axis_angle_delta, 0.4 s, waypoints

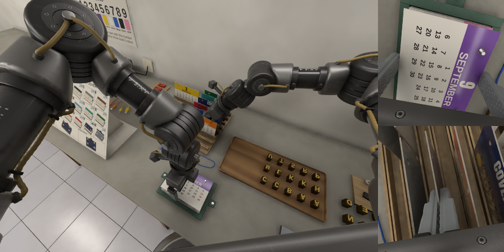R 598 -131 93, 38 43 -82, 77 -64 2, 1. L 330 -13 54, 0 0 -100, 81 -59 0, 104. Base. Head -6 50. Camera 127 -9 587, 64 -7 -76, -11 -99 0

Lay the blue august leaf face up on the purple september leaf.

right position: 0.0 0.0 -0.1; rotation: 0.58 -0.50 -0.64 0.1; gripper: 0.0
left position: 0.0 0.0 -1.6; rotation: 0.51 -0.86 0.08 0.4; gripper: 11.0
base: 0.0 0.0 0.1
head: -0.1 0.0
